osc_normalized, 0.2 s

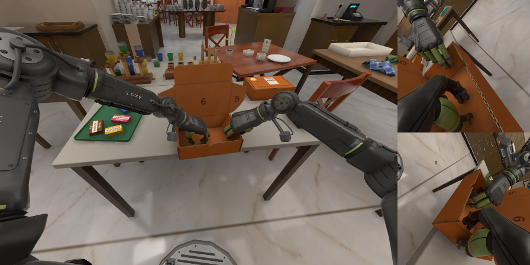R 541 -105 846, 39 5 -92, -22 98 -4, 23, tips 15 39 125, 24 78 126, 6 76 126, -10 40 66, -22 39 59. L 508 56 819, 13 2 -99, -25 97 -2, 26, tips 14 -27 125, 24 -68 125, 6 -67 126, -10 -40 66, -21 -39 59. Base. Head 6 45. Camera 101 8 1283, 70 7 -71, 10 -99 0

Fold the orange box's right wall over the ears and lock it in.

[0.000, 0.000, 0.000, 0.000, 0.000, 0.000, 0.97, 0.019, 0.187, -0.092, -0.013, -0.106, -0.025, -0.009, -0.101, -0.036, 0.000, 0.000, -0.020, -0.001, 0.000, -0.019, 0.000, 0.000, 0.000, 0.000, 0.000, 0.000, 0.43, 0.000, 0.000, 0.000, 0.000, 0.000, 0.000, 0.000, 0.000, 0.000, 0.000, 0.000, 0.000, 0.000, 0.000, 0.000, 0.000, 0.000, 0.000, 0.000, 0.000]
